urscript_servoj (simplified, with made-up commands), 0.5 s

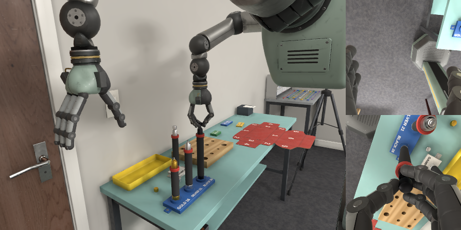R joints 97 23 -111 113 -71 -2 149, 436 -79 244, 0 -1 -100, 86 51 0, 13, tips 0 -13 144, 23 5 144, 0 18 147, -23 5 144. L joints 146 73 -145 121 -82 11 -138, 407 420 367, 0 0 -100, 0 -100 0, 126, tips 0 76 145, 23 -74 147, 0 -74 147, -23 -74 147. Torso joints 945. Base. Camera -41 688 524, 61 -75 -26, -78 -62 -4
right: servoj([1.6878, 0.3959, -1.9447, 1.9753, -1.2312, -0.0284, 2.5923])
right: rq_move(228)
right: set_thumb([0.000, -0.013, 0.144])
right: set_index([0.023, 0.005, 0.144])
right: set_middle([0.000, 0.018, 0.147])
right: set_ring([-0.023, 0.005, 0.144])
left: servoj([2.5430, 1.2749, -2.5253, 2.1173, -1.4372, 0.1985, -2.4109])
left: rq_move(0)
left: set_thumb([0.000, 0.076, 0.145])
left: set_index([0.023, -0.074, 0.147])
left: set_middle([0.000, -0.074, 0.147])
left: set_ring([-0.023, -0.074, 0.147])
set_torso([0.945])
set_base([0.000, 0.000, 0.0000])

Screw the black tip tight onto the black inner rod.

right: servoj([1.6756, 0.4026, -1.9166, 1.9776, -1.2573, -0.0294, 2.9805])
right: rq_move(255)
right: set_thumb([0.000, -0.002, 0.139])
right: set_middle([0.000, 0.000, 0.141])
left: servoj([2.5503, 1.2752, -2.5224, 2.1178, -1.4444, 0.2043, -2.4113])
set_torso([0.942])
set_base([0.000, 0.000, 0.0001])
